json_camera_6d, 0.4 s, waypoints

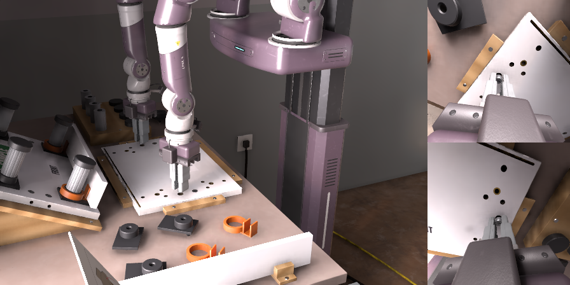R -221 -15 1596, 0 91 40, -79 -24 56, 13. L -85 107 1318, -1 92 40, -78 -25 57, 13. Base. Camera 671, 1 -92 -40
{"right": {"position": [-0.221, -0.015, 1.596], "rotation": [-0.607, 0.323, -0.726, -0.795, -0.244, 0.556], "gripper": 0.013}, "left": {"position": [-0.085, 0.107, 1.318], "rotation": [-0.620, 0.307, -0.722, -0.784, -0.252, 0.567], "gripper": 0.013}, "base": [0.000, 0.000, 0.000]}

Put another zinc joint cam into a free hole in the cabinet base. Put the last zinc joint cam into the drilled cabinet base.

{"right": {"position": [-0.221, -0.004, 1.601], "rotation": [-0.618, 0.315, -0.721, -0.786, -0.248, 0.566], "gripper": 0.000}, "left": {"position": [-0.085, 0.118, 1.323], "rotation": [-0.631, 0.303, -0.714, -0.776, -0.257, 0.576], "gripper": 0.000}, "base": [0.000, 0.000, 0.000]}
